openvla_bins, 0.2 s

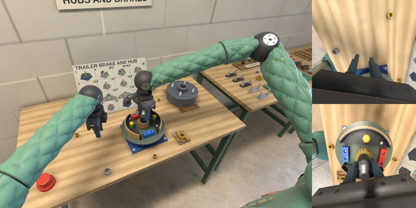R -61 59 871, -6 75 66, -71 -50 50, 38. L -260 128 799, -6 75 66, -1 -66 75, 30. Base. Camera 757, 6 -75 -66

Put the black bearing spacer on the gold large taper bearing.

128 128 128 128 128 128 123 128 128 128 128 128 128 69 128 128 128
